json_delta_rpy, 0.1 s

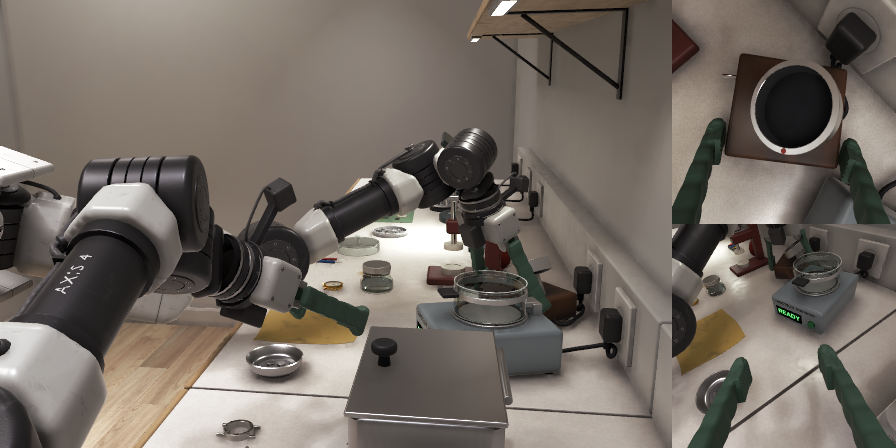R 573 252 130, 41 75 -52, 88 -48 0, 75. L 817 587 44, 30 22 -93, 60 -80 0, 124. Camera 716 -479 410, -17 96 -23, 99 17 -2

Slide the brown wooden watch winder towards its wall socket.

{"left": {"position": {"x": 0.0, "y": 0.0, "z": 3.0}}}
